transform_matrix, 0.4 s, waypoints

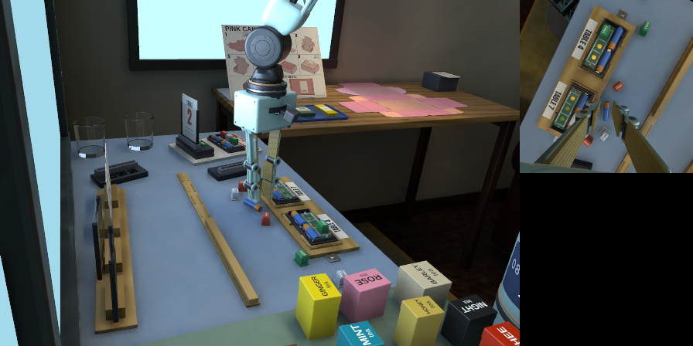R 690 -218 921, -2 2 -100, 78 63 -1, 30. Base. Camera 771 753 1402, -7 -91 -41, -100 5 7
matrix: -0.625 0.780 -0.021 0.690 0.780 0.625 0.015 -0.218 0.025 -0.007 -1.000 0.921; gripper: 0.030
base: 0.000 0.000 0.000

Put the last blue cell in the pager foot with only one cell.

matrix: -0.658 0.753 0.003 0.706 0.753 0.658 0.002 -0.233 -0.001 0.004 -1.000 0.914
